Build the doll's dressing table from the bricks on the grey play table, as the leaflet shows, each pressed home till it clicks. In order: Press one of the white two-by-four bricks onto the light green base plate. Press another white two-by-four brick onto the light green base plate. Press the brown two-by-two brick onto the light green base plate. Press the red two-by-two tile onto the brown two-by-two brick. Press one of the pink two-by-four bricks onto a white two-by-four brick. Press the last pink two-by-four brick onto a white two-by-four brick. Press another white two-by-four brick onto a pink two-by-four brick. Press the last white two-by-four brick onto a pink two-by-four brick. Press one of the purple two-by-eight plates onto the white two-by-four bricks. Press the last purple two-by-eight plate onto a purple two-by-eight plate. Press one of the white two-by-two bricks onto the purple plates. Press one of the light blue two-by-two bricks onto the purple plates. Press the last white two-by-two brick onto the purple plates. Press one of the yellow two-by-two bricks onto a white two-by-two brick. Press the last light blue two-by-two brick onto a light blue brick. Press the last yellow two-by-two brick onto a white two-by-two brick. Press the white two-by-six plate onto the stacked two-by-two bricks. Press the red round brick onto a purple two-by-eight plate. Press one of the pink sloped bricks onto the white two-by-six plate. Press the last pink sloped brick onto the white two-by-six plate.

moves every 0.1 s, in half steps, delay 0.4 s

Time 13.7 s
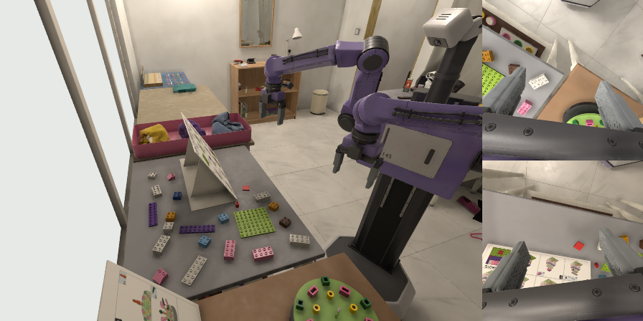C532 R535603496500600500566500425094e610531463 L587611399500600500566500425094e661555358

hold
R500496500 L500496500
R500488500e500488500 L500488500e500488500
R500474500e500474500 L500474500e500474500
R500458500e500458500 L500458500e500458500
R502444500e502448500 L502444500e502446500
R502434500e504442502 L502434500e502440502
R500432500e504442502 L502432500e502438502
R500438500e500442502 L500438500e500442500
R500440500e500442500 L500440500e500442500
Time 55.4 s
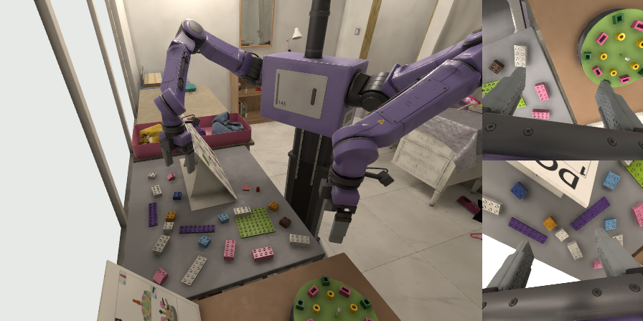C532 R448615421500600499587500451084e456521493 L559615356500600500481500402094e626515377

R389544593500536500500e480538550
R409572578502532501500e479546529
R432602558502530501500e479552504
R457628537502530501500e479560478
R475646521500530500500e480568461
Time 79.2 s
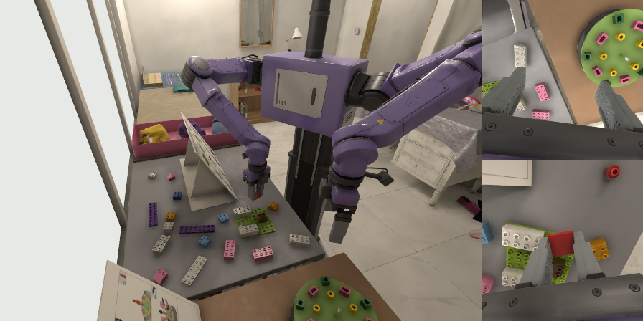C532 R517656428499600501583500556031e464547464 L559615356500600500481500402094e626514376

R501514493
hold
hold
hold
R501506498
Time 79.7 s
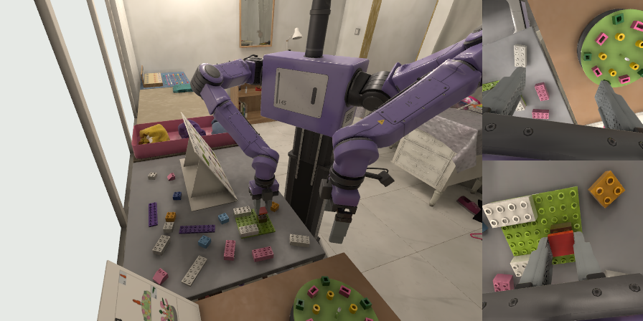C532 R522659412500600500597500524031e473552457 L559615356500600500481500402094e626514376

R501512498
R500514500
R500514500
R500512500
R500512500e499514502
R500512500
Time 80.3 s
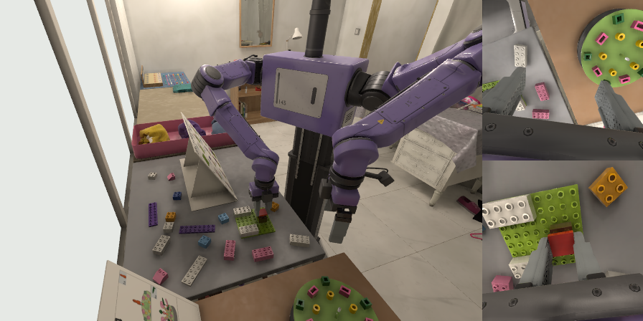C532 R522660412500600500597500524031e473553456 L559615356500600500481500402094e626514376

R500514500
R500514500
R500518500
hold
hold
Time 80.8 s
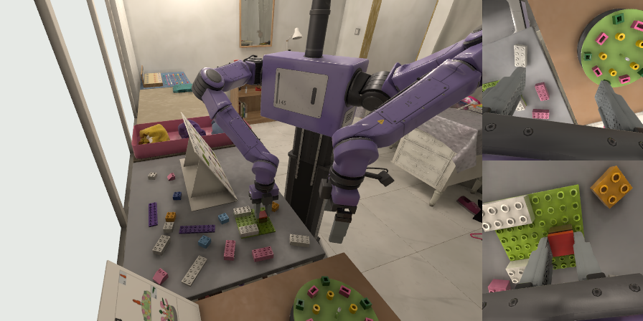C532 R522663412500600500597500524031e474555456 L559615356500600500481500402094e626514376

R500510500
R499506502
hold
hold
hold
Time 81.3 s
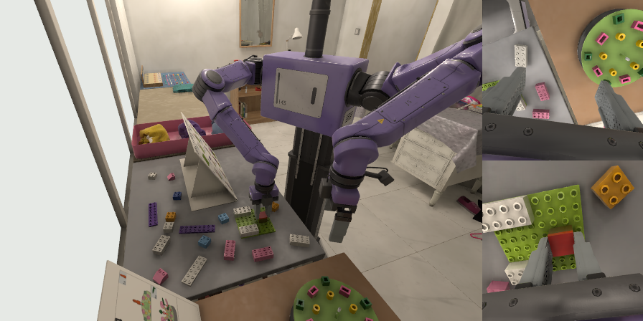C532 R522664412500600500597500524031e474556456 L559615356500600500481500402094e626514376

hold
R500500500
hold
hold
hold
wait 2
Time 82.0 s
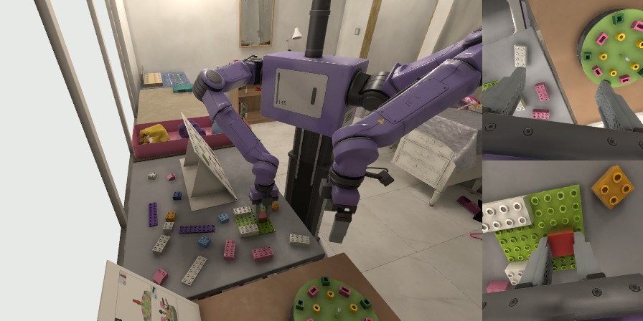C532 R522664412500600500597500524031e474555456 L559615356500600500481500402094e626514376

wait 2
R500500500500500500510 L482510506500500500490
R500496500500500500509 L461524513500498500500
R499476502 L430544523500496500500
R496448502 L402560532
R485412509e473438524 L380572539500494500500e360526479
R471384517500500500507e460418543 L368578545499494502500e349538486
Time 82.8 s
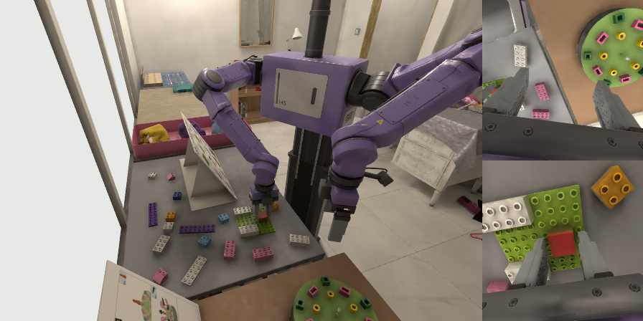C532 R522664412500600500597500524041e474555456 L558616356500600500481500402084e626514376

R457364527e450406562 L363582548500492503500e349552493
R448354535e447400575 L359582550500492503500e351560506
R443350539e448404589 L359584550500492503500e355570514
R439350541e453410599 L359584550500492503500e360580523
R436350541e458418605 L360584549500492503500e371590532
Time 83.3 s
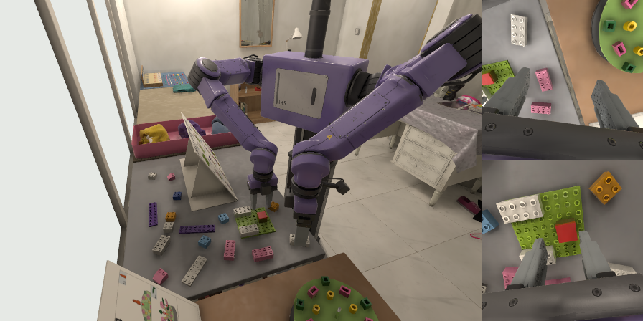C532 R519650413500600500597500524047e471547459 L538628362501600500485500401084e603517373

R433352544e463426612 L361582547e380598539
R427358549e466438622 L374578544500494503500e398600543
R416368556e468452628 L393572537e415596544
R401388564e469472637 L425564526499496502500e440580536
R388410571e468492641 L455552515
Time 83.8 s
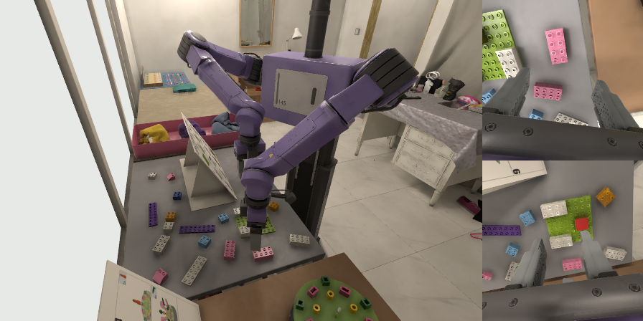C532 R508621420500600499597500524047e461528476 L511645371501600500490500400084e574531375

R376438580e468516644 L477534507
R367462585e471536644 L492518501
R361482588e479550640
R357494590e487562634
R357500590e494568624
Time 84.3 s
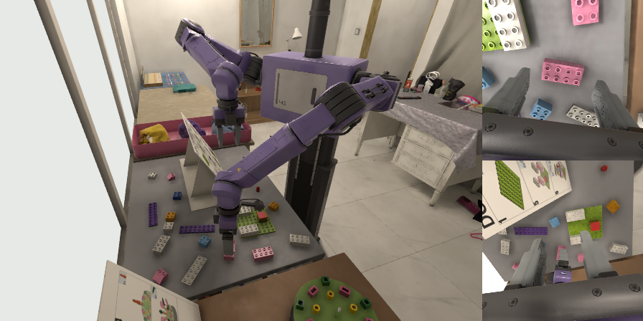C532 R489597432500600499597500524047e454520502 L494658377501600500493500400084e558549383

R357500590e502572615
R357502590 L500500500
R357504590
R359514589
R364526585
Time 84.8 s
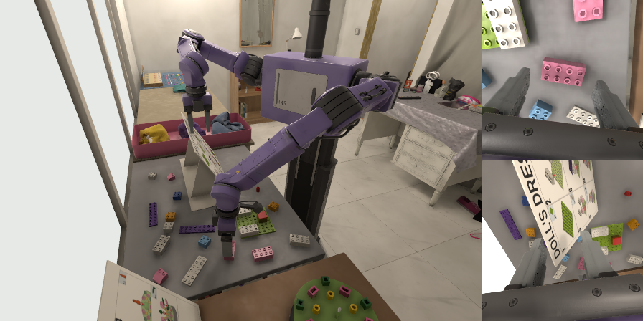C532 R462594449500600499597500524047e450529529 L493659377500600500493500400084e557551384

R381554576
R401578564
R428610547
R451632532
R472648519
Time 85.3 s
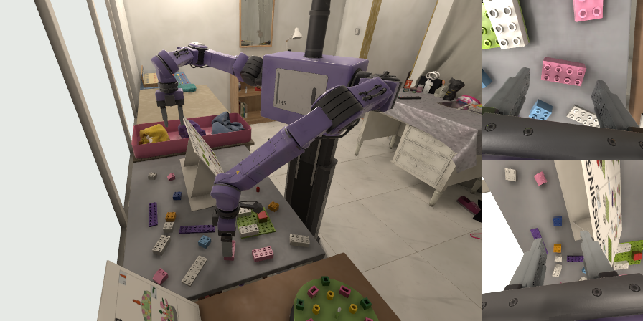C532 R435596465500600499597500524047e452542547 L493659377500600500493500400084e557551384

R487650510
R496634505
R497608503
R500570503
hold
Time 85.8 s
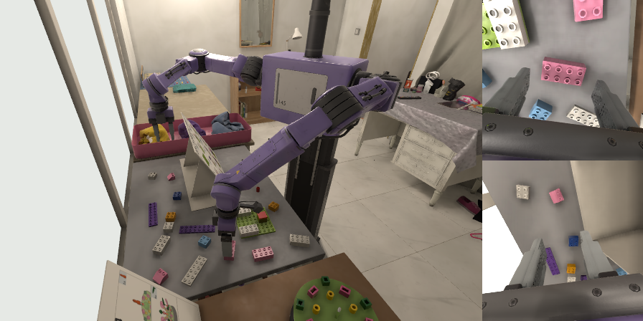C532 R423618473501600500597499524047e453549551 L493659377500600500493500400084e557551384

hold
R500504500
hold
hold
L500510500
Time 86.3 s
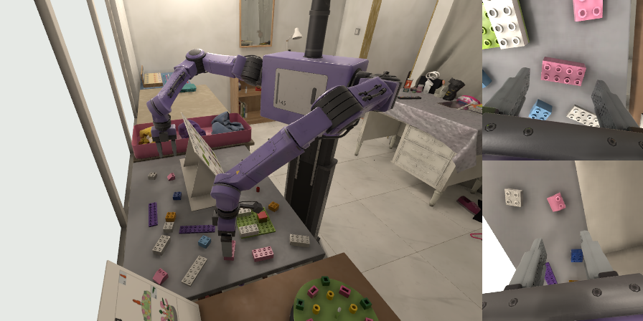C532 R423635473500600500597500524047e451550547 L493659377500600500493500400084e557551384

L501520498
L503534500
L503542500
L503544500
L501538498
L500526500
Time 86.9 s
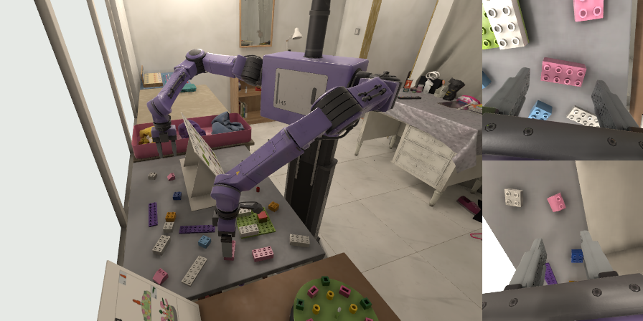C532 R423635473500600500597500524047e451550546 L493660377500600500493500400084e557552384

hold
hold
hold
hold
L500500500500500500460
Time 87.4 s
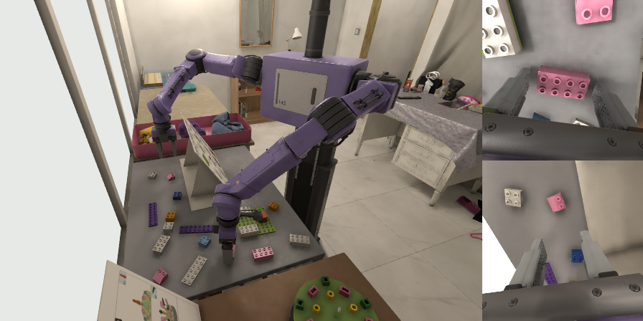C532 R423635473500600500597500524047e451550546 L493668377500600500493500400084e556558385

L500500500500500500460
L500500500500500500460
L500500500500500500490
L500488500500500500490
L500470500500500500490
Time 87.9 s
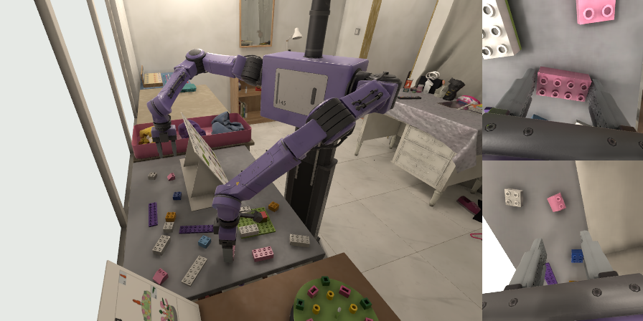C532 R423635473500600500597500524047e451550546 L493669377500600500493500400063e556558385

L502454504500506500500
L504446511500514500500
L509448528500530500500
L513456547500544500500e513454490
L517464571500562500500
L521474589500576500500
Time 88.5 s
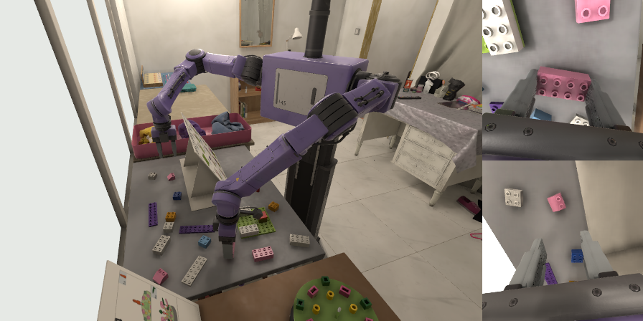C532 R423635473500600500597500524047e451550546 L493664378500600500491500400062e556555385

L525480600501588498500
L527486607501594498500
L527490610501596498500e495482509
Re502508504 L529494614500596500500e491490511
L527498610500590500500
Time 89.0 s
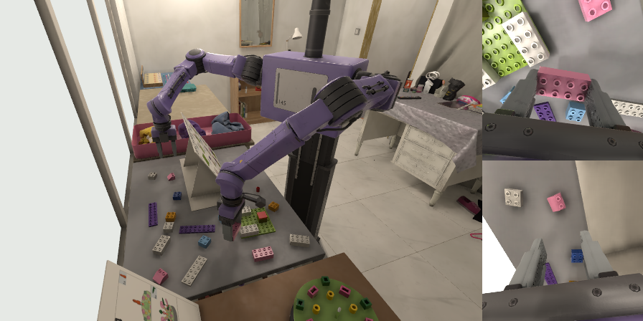C532 R423635473500600500597500524047e451550546 L496656389500600499457499410062e558546383

L525500603500580500500
L521510582500562500500
L514520555500540500500
L509524530
L504518511
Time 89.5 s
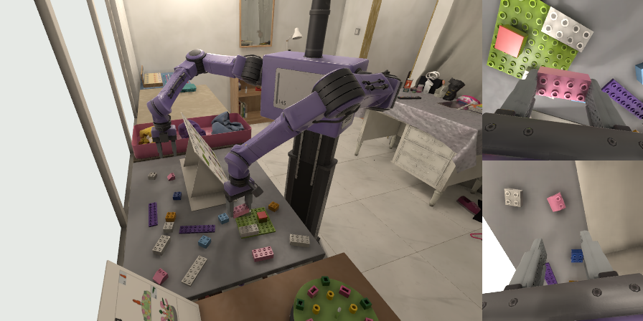C532 R423635473500600500597500524047e451550547 L501655411500600499411500454062e557542386

hold
hold
hold
hold
L500506500
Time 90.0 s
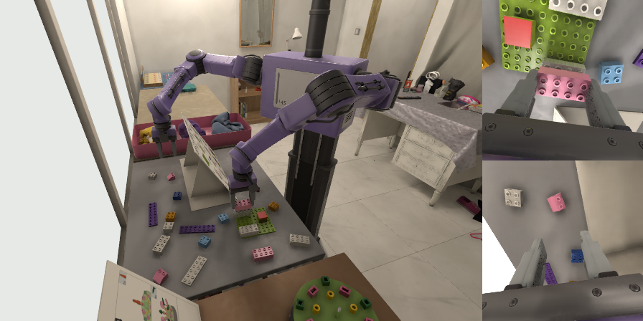C532 R423635473500600500597500524047e451551547 L503658420500600499403500476062e554543389

L500512500501502498500
L500514500
L500514500
L498512499
L501512498
L501512498
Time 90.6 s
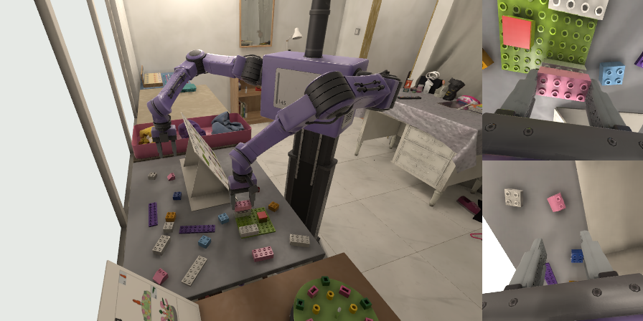C532 R423635473500600500597500524047e451551547 L503659420500600500403500476062e553544389

L503512500
L500516500
L500520500
L500522500500500500500
L501526498
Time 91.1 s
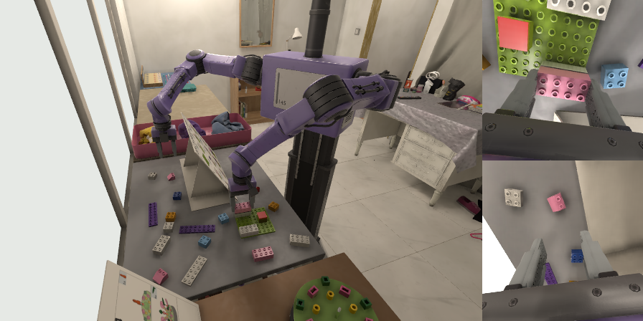C532 R423635473500600500597500524047e451551547 L503661420500600500403500476062e553546389

hold
hold
L501512498
L501504498e503504497
L501502498e503502497
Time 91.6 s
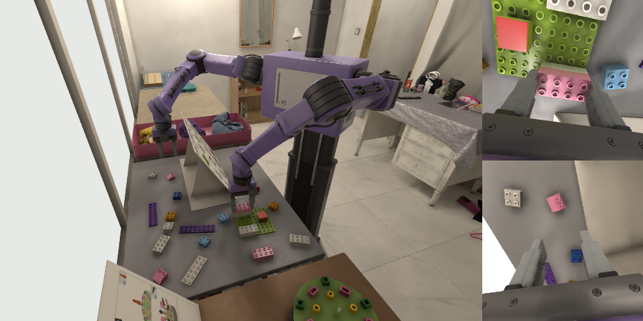C532 R423635474500600500597500524047e451551547 L503662420500600500403500476062e553547390

Le503502497
hold
hold
L502502501
hold
L502502501498500499510
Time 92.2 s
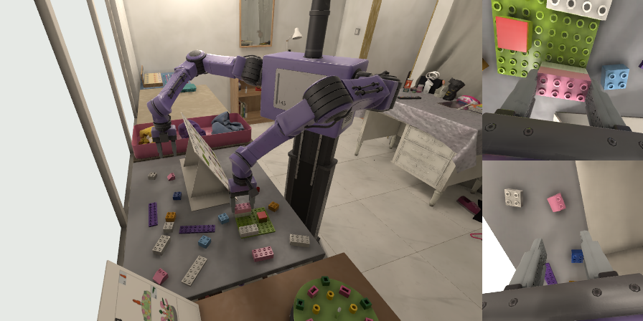C532 R423635473500600500597500524047e451551547 L503662420500600500403500476062e553547389

hold
hold
L500500500500500500500
L500488497
L500470497
L501456493
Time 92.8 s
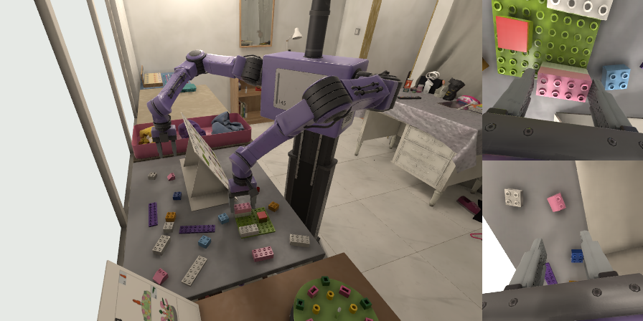C532 R423635473500600500597500524047e451551547 L503663420500600499403500476072e553547389

L505454484
L514460460e534474468
L525472428
L537484394500500500511
L546496367
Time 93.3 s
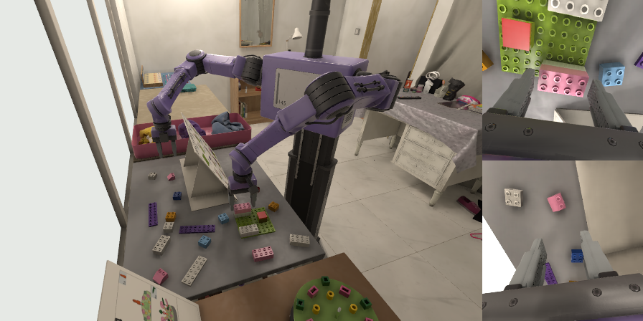C532 R423635473500600500597500524047e451551547 L503658419500600499403500476072e553544389

L553502352e587504431
L557506348
L553510355
L548514371
L537520401
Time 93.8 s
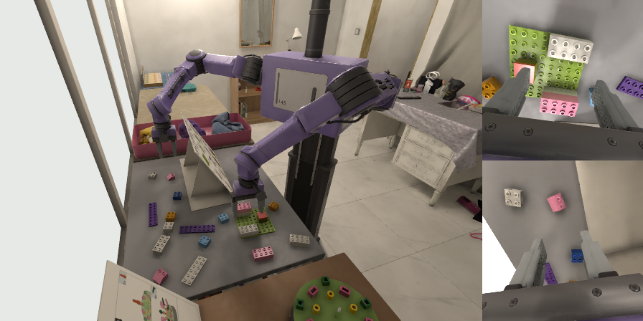C532 R423635473500600500597500524047e451551547 L509654402500600499403500476083e563540380

L524528435
L512528466
hold
L501508496500500500500
hold
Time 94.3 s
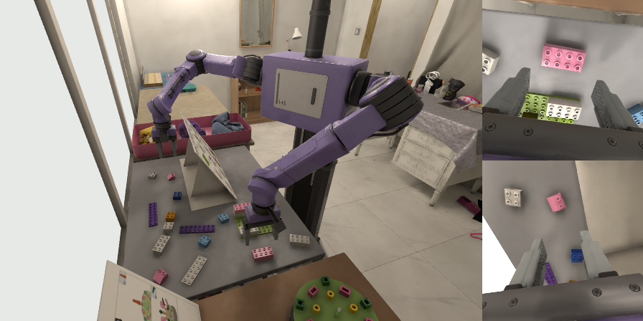C532 R423635473500600500597500524047e451551547 L518656377500600500403500476083e578543370

hold
hold
L500510500
L501520498e498516499
L503536500e496528499
L501544498e492532501
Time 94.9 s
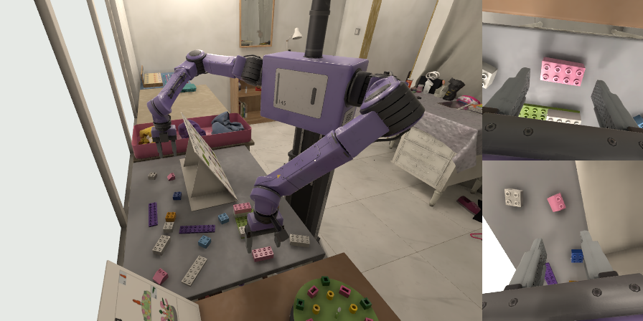C532 R423635473500600500597500524047e451551547 L519659374500600500403500476083e579545369

L503544500e492534501
L500538500
L500524500
hold
L500504500
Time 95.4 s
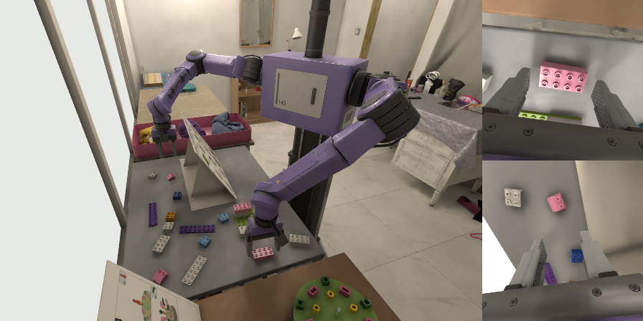C532 R423635473500600500597500524047e451551547 L520664373500600500403500476083e578549369

hold
hold
hold
L500500500500500500460
L500500500500500500460
L500500500500500500460
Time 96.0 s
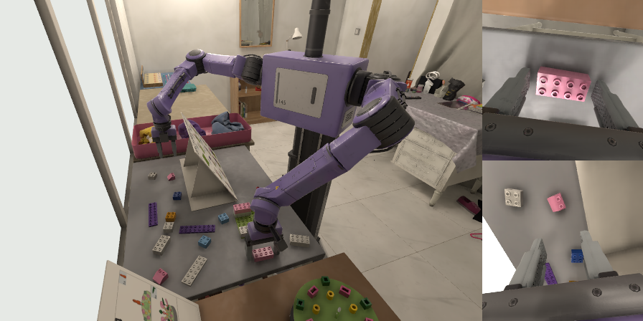C532 R423635473500600500597500524047e451550547 L520669374500600500403500476083e577552369

L500500500500500500490
L500488500500500500490
L500468500500500500490
L499450502
L497442507
L492446522
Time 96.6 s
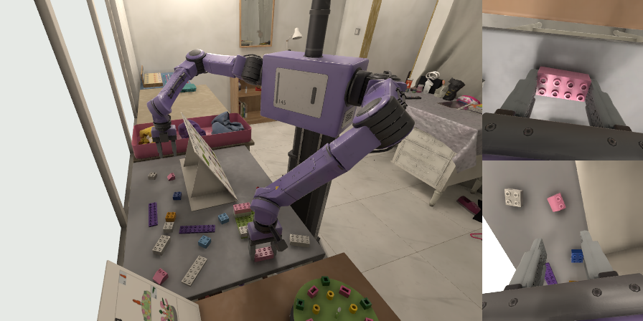C532 R423635473500600500597500524047e451550547 L520669374500600500403500476062e577553369

L484454539
L475464557
L465474575e464484522
L459482588
L456490596
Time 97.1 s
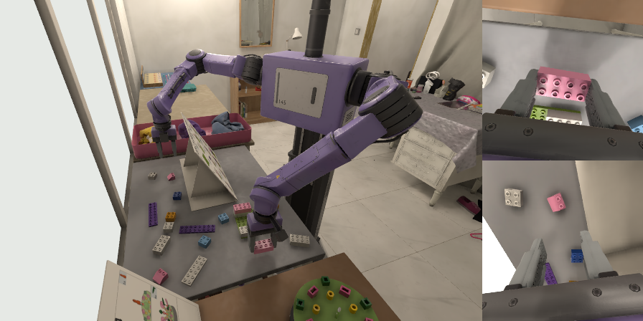C532 R423635473500600500597500524047e451550547 L519659375500600500403500476062e579546369

L462502585
L475518559
L486524533
hold
hold
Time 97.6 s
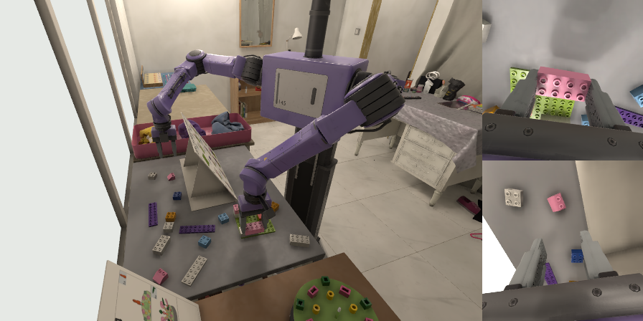C532 R423635473500600500597500524047e451551547 L512655390500600499403500476062e571542374

hold
hold
hold
L499508502
L499512502
